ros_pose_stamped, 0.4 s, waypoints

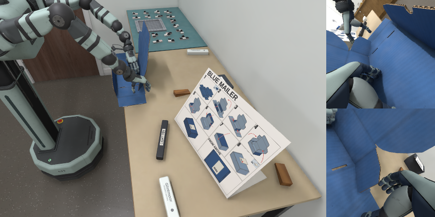R 616 -193 821, -1 -1 -100, 96 26 -1, 61, tips 12 3 104, 18 76 105, 3 76 105, -10 76 103. L 579 50 793, 2 -2 -100, -30 95 -3, 81, tips 13 9 103, 18 -87 105, 4 -85 105, -11 -87 102. Base. Camera 598 -1027 1511, 12 69 -71, 99 -16 1
right_pose: {position: {x: 0.6158, y: -0.1934, z: 0.8205}, orientation: {x: 0.607, y: 0.795, z: -0.008, w: 0.002}}
right_gripper: {position: 0.0605}
right_thumb: {thumb_x: 0.0125, thumb_y: 0.0026, thumb_z: 0.1045}
right_index: {index_x: 0.0176, index_y: 0.0758, index_z: 0.1051}
right_middle: {middle_x: 0.0032, middle_y: 0.0757, middle_z: 0.1054}
right_ring: {ring_x: -0.0102, ring_y: 0.0762, ring_z: 0.1025}
left_pose: {position: {x: 0.5787, y: 0.0497, z: 0.7931}, orientation: {x: -0.151, y: 0.988, z: -0.013, w: 0.010}}
left_gripper: {position: 0.0806}
left_thumb: {thumb_x: 0.0131, thumb_y: 0.0089, thumb_z: 0.1032}
left_index: {index_x: 0.0179, index_y: -0.0869, index_z: 0.1050}
left_middle: {middle_x: 0.0044, middle_y: -0.0854, middle_z: 0.1050}
left_ring: {ring_x: -0.0109, ring_y: -0.0870, ring_z: 0.1022}
base: {forward: 0.0000, left: 0.0000, turn_left: 0.000}

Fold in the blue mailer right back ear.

right_pose: {position: {x: 0.5859, y: -0.1696, z: 0.8196}, orientation: {x: 0.603, y: 0.797, z: -0.007, w: 0.004}}
right_gripper: {position: 0.0601}
right_thumb: {thumb_x: 0.0124, thumb_y: 0.0029, thumb_z: 0.1045}
right_index: {index_x: 0.0177, index_y: 0.0756, index_z: 0.1051}
right_middle: {middle_x: 0.0032, middle_y: 0.0755, middle_z: 0.1054}
right_ring: {ring_x: -0.0103, ring_y: 0.0768, ring_z: 0.1025}
left_pose: {position: {x: 0.5755, y: 0.0518, z: 0.7793}, orientation: {x: -0.152, y: 0.988, z: 0.002, w: 0.001}}
left_gripper: {position: 0.0801}
left_thumb: {thumb_x: 0.0131, thumb_y: 0.0036, thumb_z: 0.1041}
left_index: {index_x: 0.0179, index_y: -0.0869, index_z: 0.1052}
left_middle: {middle_x: 0.0023, middle_y: -0.0902, middle_z: 0.1060}
left_ring: {ring_x: -0.0108, ring_y: -0.0872, ring_z: 0.1022}
base: {forward: -0.0001, left: 0.0000, turn_left: -0.001}
